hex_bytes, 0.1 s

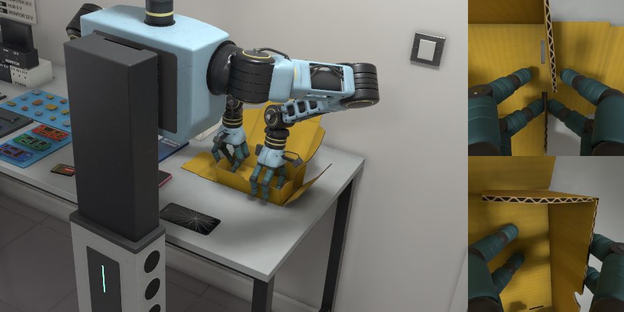R 135 957 1485, -11 98 -16, -55 -20 -81, 53, tips 19 -37 131, 19 31 130, -19 32 130, -19 -34 131. L 34 952 1616, 0 100 0, -85 0 53, 29, tips 18 23 131, 19 -22 131, -19 -7 125, -19 7 125. Base. Camera 986, 2 50 87, 100 -5 0

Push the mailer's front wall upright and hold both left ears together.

8097D38068018097E65C480080080080080080080081D7F880080080081A80582E800800800BF9800800800800800800800800800800800800800800800
